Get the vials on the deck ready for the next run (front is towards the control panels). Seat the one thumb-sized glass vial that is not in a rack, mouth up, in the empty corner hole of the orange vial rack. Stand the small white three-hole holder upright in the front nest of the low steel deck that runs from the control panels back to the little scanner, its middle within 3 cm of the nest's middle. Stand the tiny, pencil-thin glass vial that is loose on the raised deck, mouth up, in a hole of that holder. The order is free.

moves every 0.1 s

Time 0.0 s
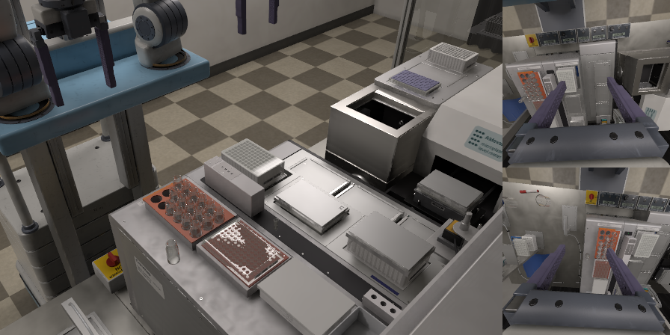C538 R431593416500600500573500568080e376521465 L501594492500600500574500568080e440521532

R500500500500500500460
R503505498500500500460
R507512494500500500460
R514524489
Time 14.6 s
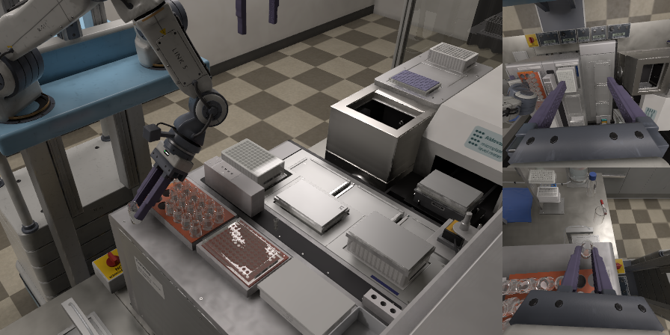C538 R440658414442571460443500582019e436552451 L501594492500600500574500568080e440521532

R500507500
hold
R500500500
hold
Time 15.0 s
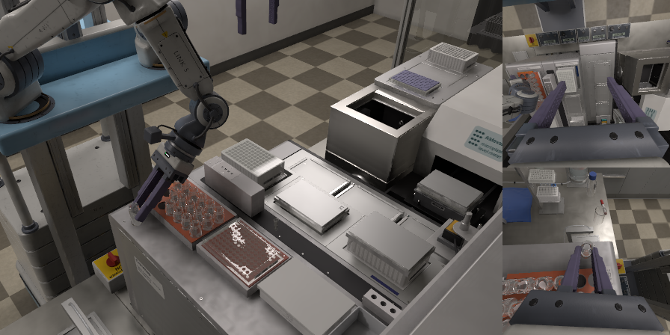C538 R441659414442571459443500582019e437553451 L501594492500600500574500568080e440521532

hold
hold
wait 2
R500500500500500500513
hold
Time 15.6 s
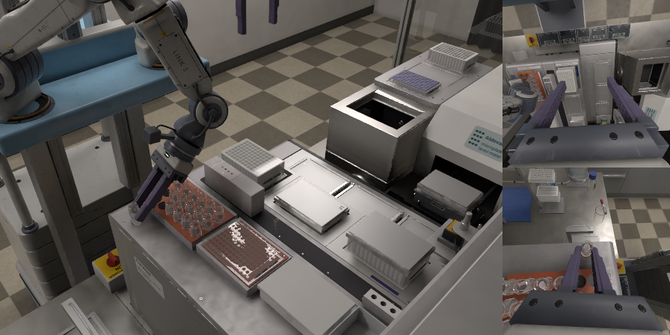C538 R440658414443571460443500582019e436553451 L501594492500600500574500568080e440521532

hold
hold
hold
R500500500501502498500
R500499500503504496500
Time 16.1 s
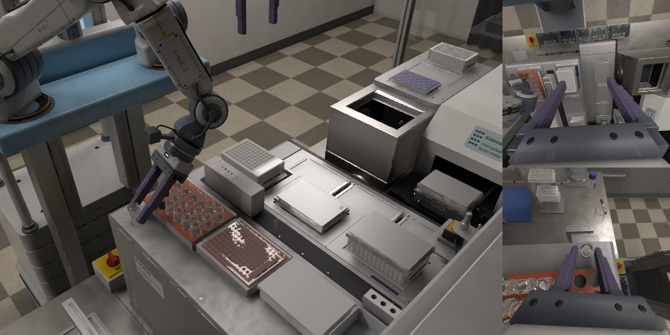C538 R440659414443571460443500582032e436553451 L501594492500600500574500568080e440521532

R500499500505508492500
R500500500507510489500
R500500500507512487500
R499500500507512486500
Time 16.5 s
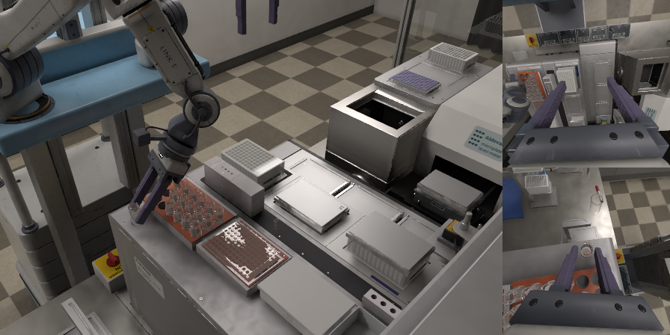C538 R441659414448580471452500588032e432549447 L501594492500600500574500568080e440521532

R500499500507512486500
R500499500507513485500
R500499501506513485500
R500499501505513485500
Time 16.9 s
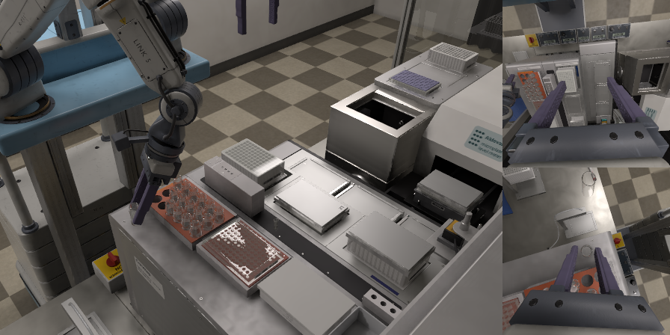C538 R441658414460590486466500594032e424544444 L501594492500600500574500568080e440521532

R500499500504512485500
R500499500504512484500
R501498500504512484500
R501498500503513484500
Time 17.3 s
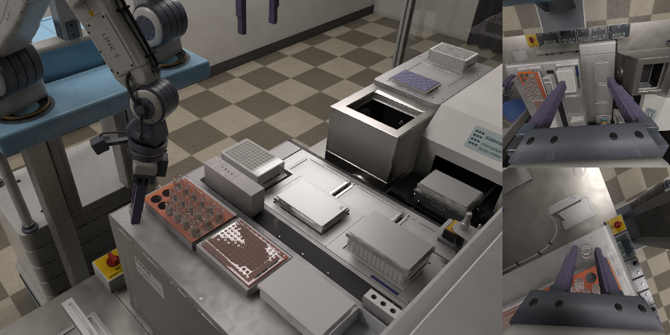C538 R441658415474596494479500598032e417539441 L501594492500600500574500568080e440521532

R501498500502513484500
R500498500502512484500
R500498500501511486500
R500498500501508489500
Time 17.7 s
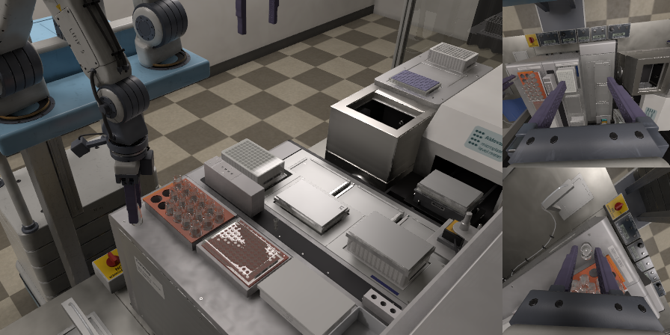C538 R441657415494600500496500600032e410535441 L501594492500600500574500568080e440521532

R500499500500505493500
R500499500
hold
hold
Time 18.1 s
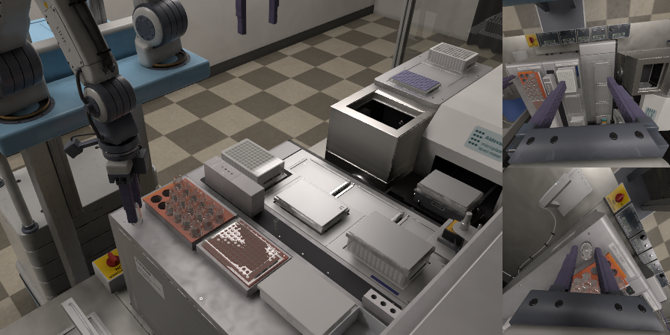C538 R441657415501600500500500600032e407534441 L501594492500600500574500568080e440521532

R500500501500500500483
hold
hold
R500500500
R500499500
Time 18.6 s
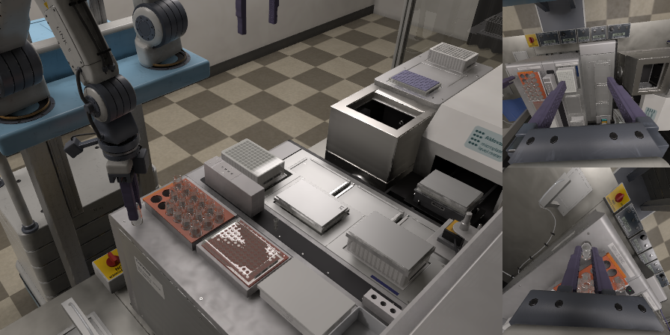C538 R441657415501600500500500600019e407533441 L501594492500600500574500568080e440521532

R500492500500500500494
R500482500
R501469502500503500500
R504459505500506500500
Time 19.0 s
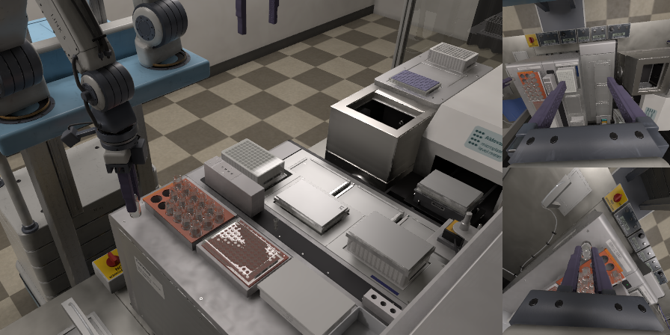C538 R441650415501600500502500600019e404531444 L501594492500600500574500568080e440521532

R508463510500512500500
R511476515501518500500
R513490518501521500500
R514498519501523500500
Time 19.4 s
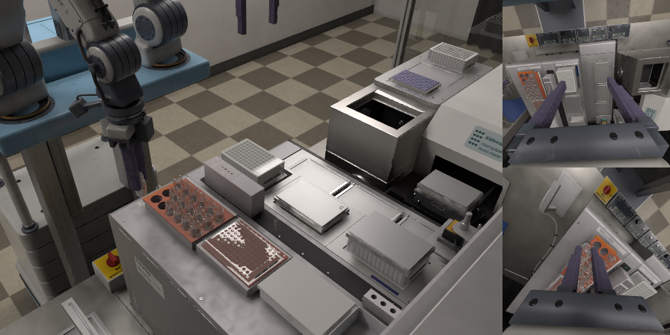C538 R445642420501600500523500597019e400528450 L501594492500600500574500568080e440521532

R514505519500522500500
R513511517500521500500
R509517513500515500500
R505520507500509500500
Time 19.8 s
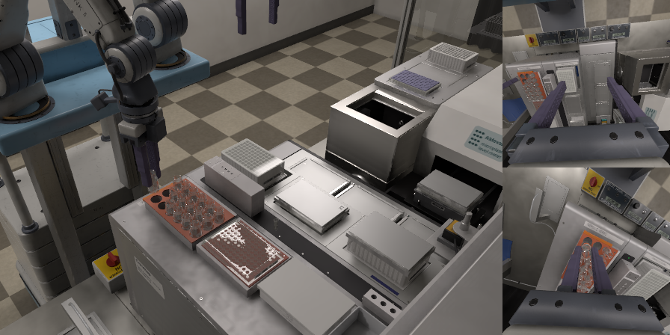C538 R449646426500600500544500590019e404529451 L501594492500600500574500568080e440521532

R502517503
hold
hold
hold
hold
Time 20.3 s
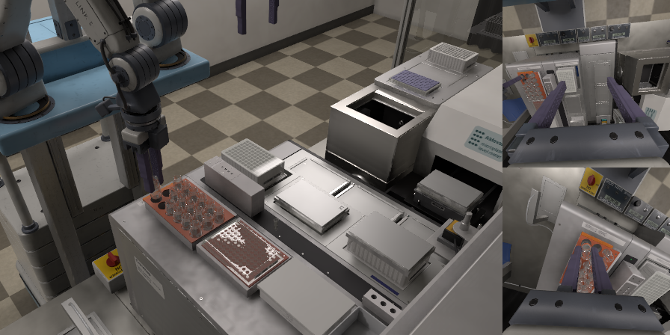C538 R449649426500600500546500589019e407531450 L501594492500600500574500568080e440521532

R500501500
R499503500
R499505500
R499506500
R500506500
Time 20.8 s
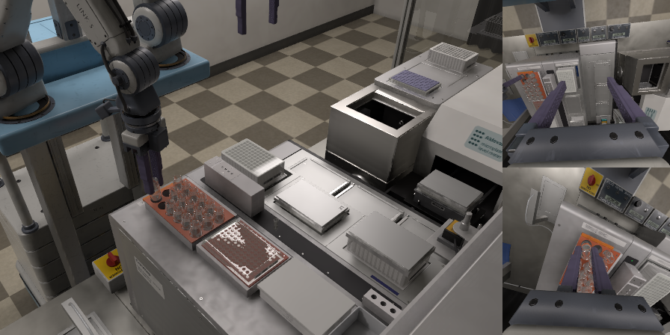C538 R449651426500600500546500589019e407531449 L501594492500600500574500568080e440521532

R500507500
R500507501
R500507501
R500507500
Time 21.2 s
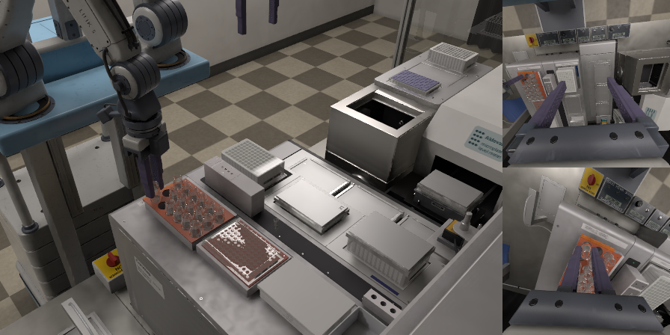C538 R449653426500600500546500589019e409532448 L501594492500600500574500568080e440521532

R500507500
R500507500
R500507500
R500506500
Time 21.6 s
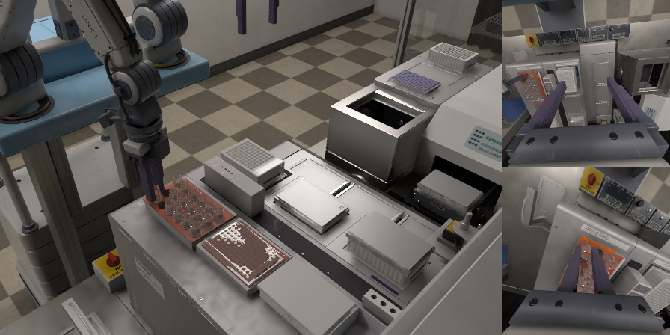C538 R449656426500600500546500589019e411533447 L501594492500600500574500568080e440521532

hold
R500500500
hold
hold
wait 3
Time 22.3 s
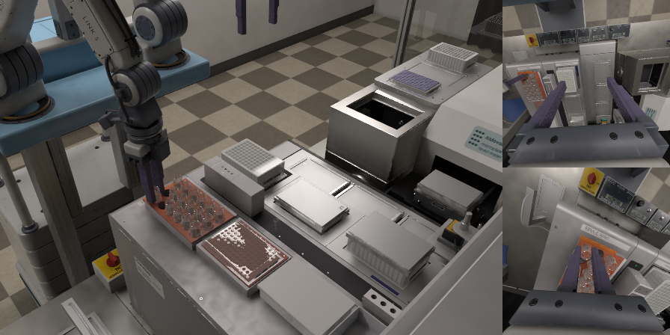C538 R449656426500600500546500589019e411533447 L501594492500600500574500568080e440521532

R500500500500500500512 L500500500500500500460
L500500500500500500460
L500500500500500500467
hold
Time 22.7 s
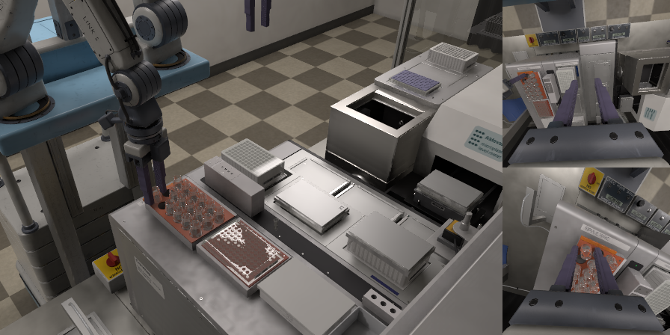C538 R449656426500600500546500589031e411533447 L501594492500600500574500568032e440521532

hold
R500494500 L502502495499500499500
R500486500 L505506486498500498500
R499473499 L509512473496500497500
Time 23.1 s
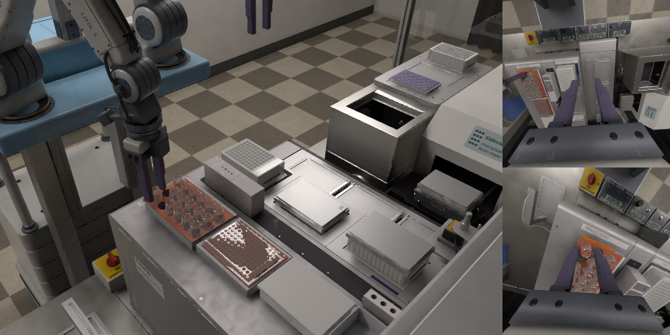C538 R449654426500600500546500589031e410533448 L502595490501600499573500568032e440521531

R496461498 L514518460495500495500
R491453496 L518523450493500494500
R484452494 L520526443492500493500
R482459493 L521528440491500492500
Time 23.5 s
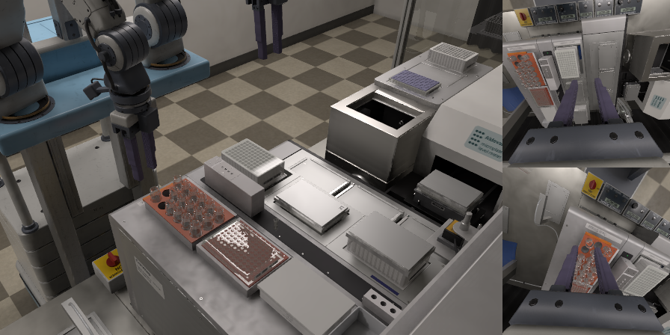C538 R446638425501600500546500589031e399527453 L509603472508599491573500568032e448522525

R483469493 L522528438491500492500
R489481495 L522528438491500492500
R494491497 L523528438491500492500
L522528438491500492500
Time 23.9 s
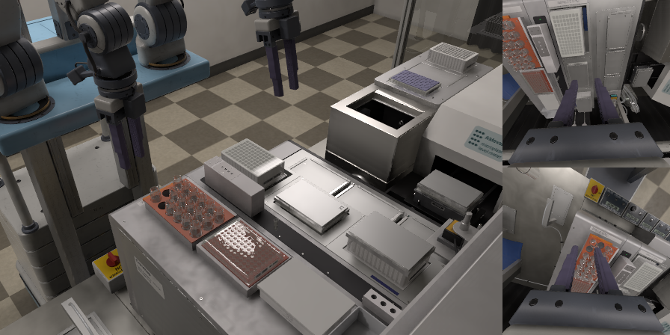C538 R442632423501600500546500589031e392524456 L515612454516597483573500568032e457524514

L523527438491500492500
L522527438490500492500
L522528438490500492500
L522528438491500492500
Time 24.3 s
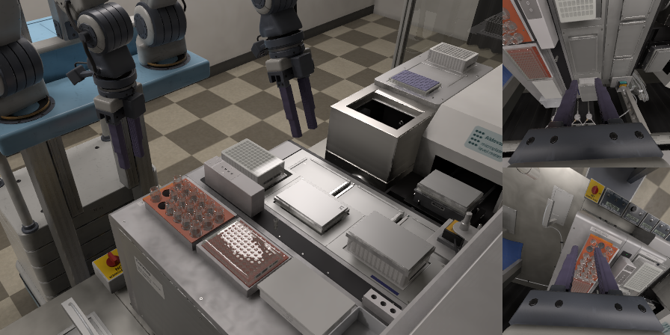C538 R442631423500600500546500589031e392524456 L524623429526592472573500568032e465531501

L522527437491500491500
L522527437491500491500
L522527438490500491500
L522527438491500492500
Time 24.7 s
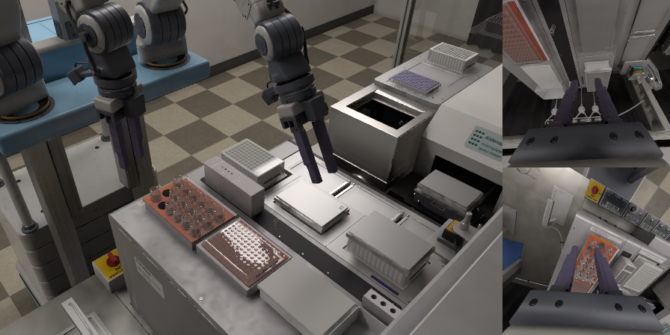C538 R442631423500600500546500589031e392524456 L532632408535586463573500568032e472541487

L523527438491500492500
L523527438491500492500
L522528439491500492500
L521528441491500492500
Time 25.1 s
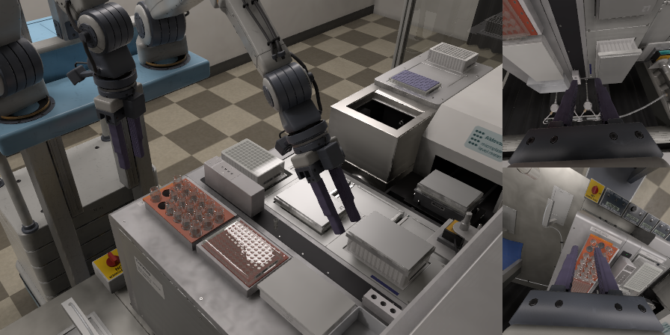C538 R442631423500600500546500589031e392524456 L539642386542578455573500568032e477557473

L521528443492500493500
L519525451493500494500
L515520461495500495500
L510513475496500496500
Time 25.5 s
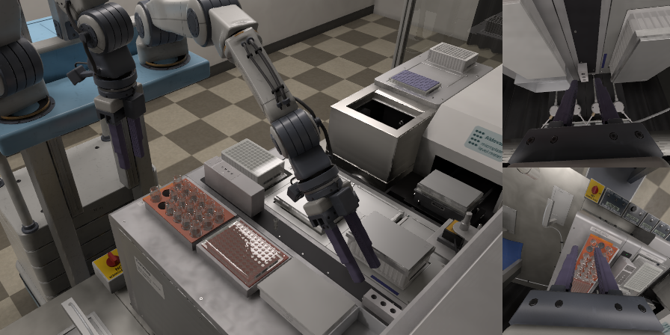C538 R442632423500600500546500589031e392524456 L545650371547573450573500568032e480578463

L506506487
hold
hold
hold
L500501500
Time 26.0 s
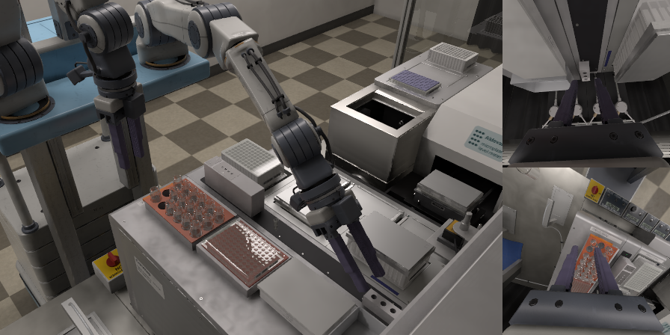C538 R442632423500600500546500589031e392524456 L546651368548571448573500568032e481583461

L502505498
L503511495
L505516493500501500500
L506519492
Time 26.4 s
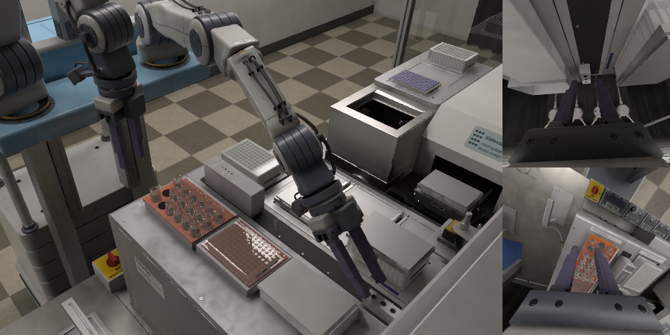C538 R442632423500600500546500589031e392524456 L547654366548571448573500568032e481588460

L506518493
L505516494
L503510496
hold
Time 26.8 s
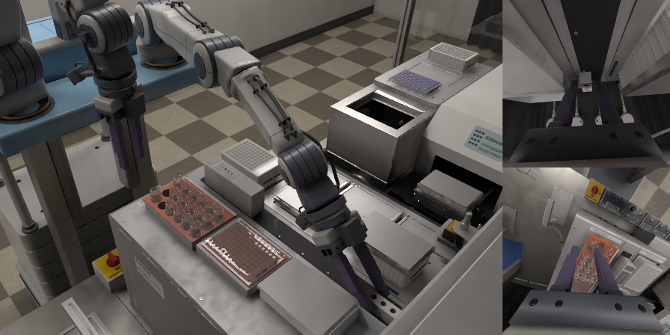C538 R442632423500600500546500589031e392524456 L549660364548571448574500568032e482599459

hold
L500500500
hold
L500499500500500500482
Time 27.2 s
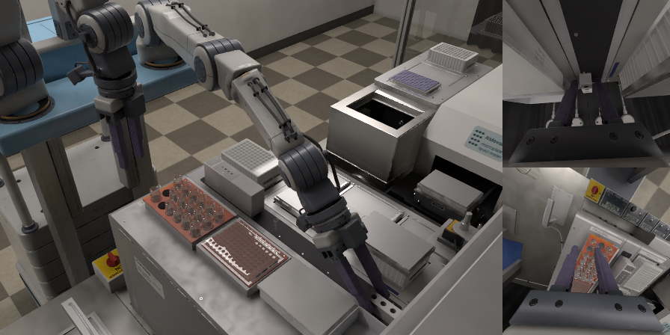C538 R442632423500600500546500589031e392524456 L549660364548571448574500568031e483599459

hold
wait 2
L500498500500500500492
L499491501500503500500
L497480503500505500500
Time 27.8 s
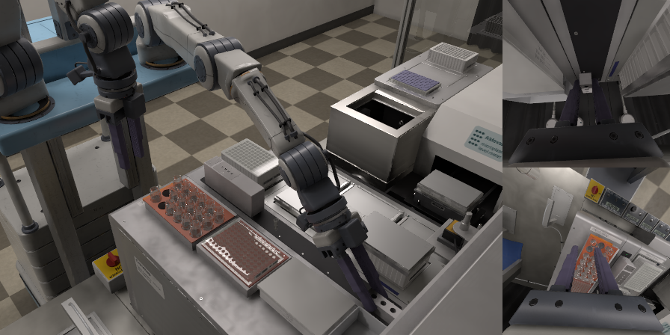C538 R442632423500600500546500589031e392524456 L549660364548571448574500568020e483598460

L494466508500509500500
L491456515500510500500
L491459529500509500500
L492468544500506500500
